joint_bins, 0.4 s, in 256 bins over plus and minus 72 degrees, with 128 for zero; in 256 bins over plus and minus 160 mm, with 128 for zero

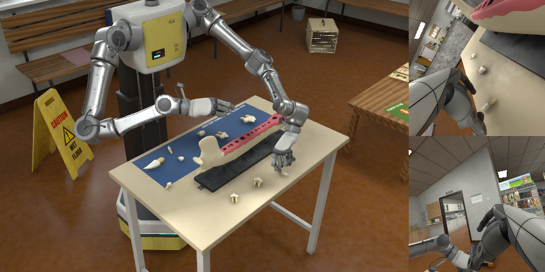R joints 19 42 -31 125 13 -28 81, 620 -101 311, 34 83 -44, 86 -8 51, 22, tips 15 24 122, 17 77 124, 7 47 80, -11 43 71. L joints 59 22 -53 54 85 -52 -71, 790 58 39, 31 -1 -95, 2 100 -1, 28, tips 15 -20 122, 17 -81 123, 6 -47 81, -11 -44 72. Torso joints 805. Base. Camera 1480 -1031 1064, -60 56 -57, 69 72 -1

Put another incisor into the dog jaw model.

128 128 128 128 128 128 128 53 128 128 128 128 128 128 128 128 128 128 128 128 127 123 129 119 129 130 121 42 129 123 128 129 133 128 128 128 128 128 128 128 128 128 128 128
